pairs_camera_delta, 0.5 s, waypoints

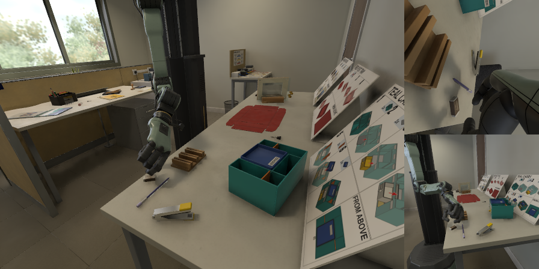R -185 111 583, -58 82 1, 45 33 -83, 17, tips 22 31 129, 23 81 130, 8 53 90, -13 48 80. Base. Camera 1154, -7 -91 -41

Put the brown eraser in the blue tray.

position x=-6 y=-4 z=+10 rotation rx=-1.4 ry=-16.7 rz=-8.1 grip=+1 thumb thumb_x=+0 thumb_y=-1 thumb_z=+0 index index_x=+0 index_y=-1 index_z=+0 middle middle_x=+0 middle_y=+0 middle_z=+0 ring ring_x=+0 ring_y=+0 ring_z=+0
